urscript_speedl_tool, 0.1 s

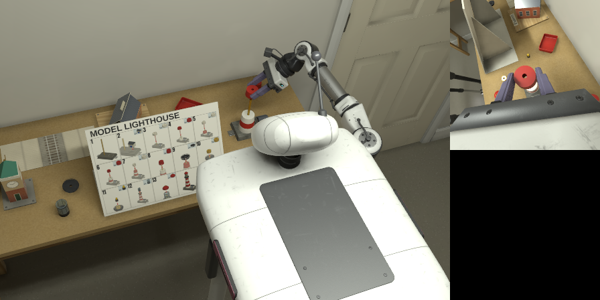R 194 1336 1278, -70 71 -12, -17 0 99, 43. Base. Camera 1548, 6 79 61, 100 -7 0

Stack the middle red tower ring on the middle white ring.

speedl(in_tool([-0.018, -0.005, 0.011, 0.00, 0.00, 0.00]), a=5)
rq_move(179)
set_base([0.000, 0.000, 0.00])
